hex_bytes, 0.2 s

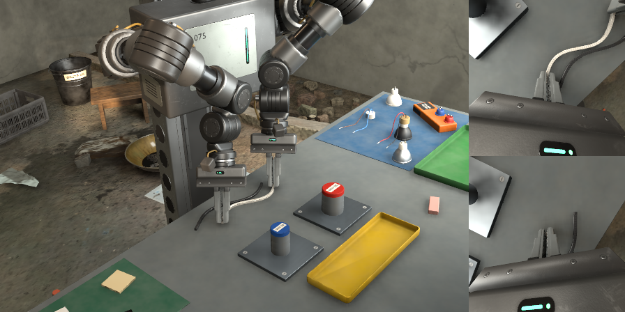R -75 769 1079, -4 92 -40, -100 0 8, 5. L 51 767 1218, -6 91 -41, -99 0 16, 4. Base. Camera 1524, -3 49 87, 100 6 0

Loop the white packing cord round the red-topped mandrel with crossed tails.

800800800800800800FFF800800800800800800FFF800800800
